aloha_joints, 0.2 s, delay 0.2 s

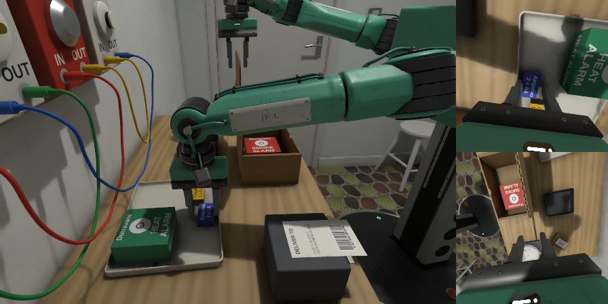R joints 107 29 -91 77 -74 95 -31, 672 -146 1106, 2 9 -100, 99 -16 0, 34. L joints 90 8 -111 25 109 -81 -83, 827 210 867, -1 1 -100, 99 -16 -1, 44. Torso joints 581. Base. Camera 839 644 1245, -14 -86 -48, -98 18 -3
[1.563, 0.144, -1.944, 0.443, 1.900, -1.415, -1.457, 0.40, 1.870, 0.508, -1.596, 1.351, -1.293, 1.663, -0.541, 0.31, 0.581, 0.000, 0.000, 0.000]

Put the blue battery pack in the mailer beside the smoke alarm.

[1.546, 0.134, -1.943, 0.419, 1.896, -1.391, -1.469, 0.30, 1.868, 0.502, -1.597, 1.340, -1.293, 1.665, -0.547, 0.31, 0.580, 0.000, 0.000, 0.000]
